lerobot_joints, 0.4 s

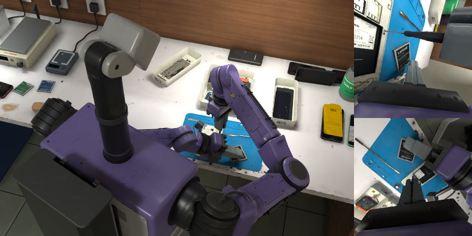R joints 66 19 114 95 16 137 116, 481 -28 94, 0 0 -100, -99 17 -1, 7. L joints 22 19 121 113 -4 55 91, 457 -117 33, 57 -67 -47, 23 -42 88, 0. Torso joints 613. Base. Camera -346 -445 1165, 54 39 -75, 58 -81 0
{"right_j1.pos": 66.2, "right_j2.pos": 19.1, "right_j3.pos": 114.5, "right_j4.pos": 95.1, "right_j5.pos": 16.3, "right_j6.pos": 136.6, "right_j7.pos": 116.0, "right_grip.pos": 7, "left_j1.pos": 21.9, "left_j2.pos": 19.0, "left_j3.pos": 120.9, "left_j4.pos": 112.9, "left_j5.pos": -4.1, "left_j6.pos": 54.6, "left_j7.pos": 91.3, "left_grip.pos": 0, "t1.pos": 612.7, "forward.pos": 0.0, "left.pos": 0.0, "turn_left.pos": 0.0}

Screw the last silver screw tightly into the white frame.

{"right_j1.pos": 58.8, "right_j2.pos": 15.6, "right_j3.pos": 122.7, "right_j4.pos": 94.6, "right_j5.pos": -0.4, "right_j6.pos": 147.9, "right_j7.pos": 163.6, "right_grip.pos": 0, "left_j1.pos": 22.0, "left_j2.pos": 19.0, "left_j3.pos": 120.9, "left_j4.pos": 112.8, "left_j5.pos": -3.9, "left_j6.pos": 54.6, "left_j7.pos": 91.3, "left_grip.pos": 0, "t1.pos": 612.2, "forward.pos": 0.0, "left.pos": 0.0, "turn_left.pos": 0.0}
